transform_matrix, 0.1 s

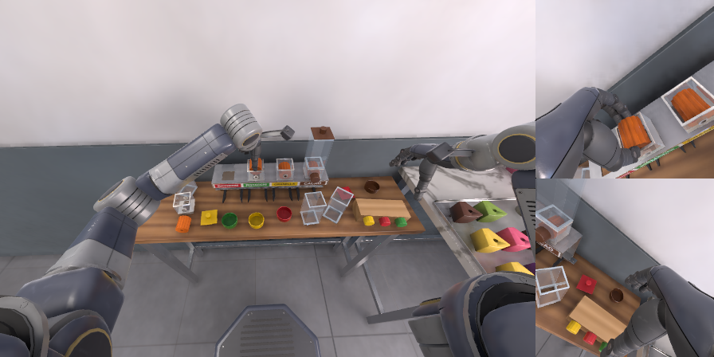R 420 -388 1044, 0 0 -100, 100 0 0, 96, tips 15 -12 123, 21 106 124, 4 106 125, -13 107 122, -28 104 102. L 557 17 994, -1 0 -100, -100 2 1, 41, tips 15 -18 124, 23 -74 125, 6 -74 125, -10 -43 56, -22 -42 51. Base. Camera 112 -5 1420, 65 -3 -76, -4 -100 0
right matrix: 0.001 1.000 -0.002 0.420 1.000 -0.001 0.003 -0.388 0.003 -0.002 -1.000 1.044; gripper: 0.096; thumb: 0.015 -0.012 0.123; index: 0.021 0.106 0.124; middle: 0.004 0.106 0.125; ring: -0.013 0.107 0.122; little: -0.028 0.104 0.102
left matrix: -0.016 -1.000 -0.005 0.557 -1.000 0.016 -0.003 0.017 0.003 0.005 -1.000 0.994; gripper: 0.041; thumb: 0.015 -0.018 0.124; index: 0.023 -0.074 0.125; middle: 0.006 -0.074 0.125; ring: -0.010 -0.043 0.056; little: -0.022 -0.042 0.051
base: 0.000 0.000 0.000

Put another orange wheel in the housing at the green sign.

right matrix: 0.001 1.000 0.000 0.420 1.000 -0.001 0.002 -0.388 0.002 0.000 -1.000 1.044
left matrix: -0.015 -1.000 -0.003 0.557 -1.000 0.015 -0.003 0.017 0.004 0.002 -1.000 0.994; gripper: 0.026; thumb: 0.016 -0.037 0.121; index: 0.023 -0.065 0.124; middle: 0.006 -0.065 0.123; ring: -0.011 -0.042 0.056; little: -0.021 -0.042 0.050
